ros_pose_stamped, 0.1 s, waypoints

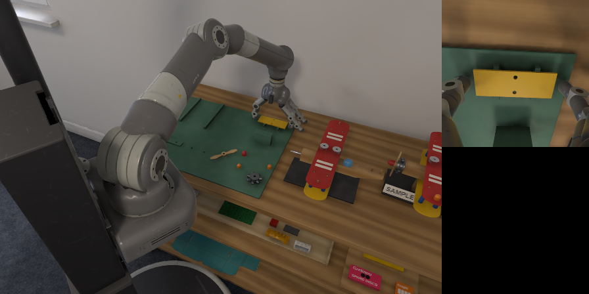R 718 281 794, 1 -1 -100, 51 -86 1, 132, tips 0 -79 176, 30 122 159, 0 77 179, -30 125 157. Base. Camera -50 -518 1636, 40 63 -67, 84 -55 -2
pose: {position: {x: 0.7183, y: 0.2811, z: 0.7944}, orientation: {x: 0.964, y: 0.265, z: 0.003, w: 0.005}}
gripper: {position: 0.1324}
thumb: {thumb_x: 0.0000, thumb_y: -0.0791, thumb_z: 0.1758}
index: {index_x: 0.0303, index_y: 0.1224, index_z: 0.1591}
middle: {middle_x: 0.0000, middle_y: 0.0766, middle_z: 0.1786}
ring: {ring_x: -0.0303, ring_y: 0.1248, ring_z: 0.1568}
base: {forward: 0.0000, left: 0.0000, turn_left: 0.000}

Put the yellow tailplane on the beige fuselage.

pose: {position: {x: 0.7182, y: 0.2810, z: 0.7943}, orientation: {x: 0.963, y: 0.268, z: 0.003, w: 0.007}}
gripper: {position: 0.1161}
thumb: {thumb_x: 0.0000, thumb_y: -0.0661, thumb_z: 0.1758}
index: {index_x: 0.0303, index_y: 0.1251, index_z: 0.1565}
middle: {middle_x: 0.0000, middle_y: 0.0656, middle_z: 0.1776}
ring: {ring_x: -0.0303, ring_y: 0.1250, ring_z: 0.1563}
